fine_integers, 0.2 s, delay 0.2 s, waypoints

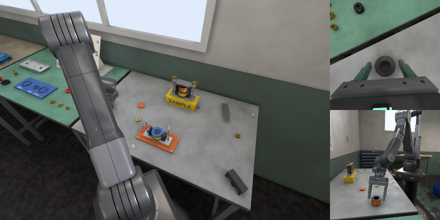R 676 -36 838, 47 15 -87, 28 -96 -1, 79. Base. Head -27 47. Camera -96 -36 1508, 61 -31 -73, -45 -89 0
67574,-3583,83758,-29316,-4210,-7743,7872,0,0,0,-4695,8153

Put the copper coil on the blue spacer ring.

67547,-3622,82618,-29406,-4259,-7834,3872,5,32,0,-4669,8144
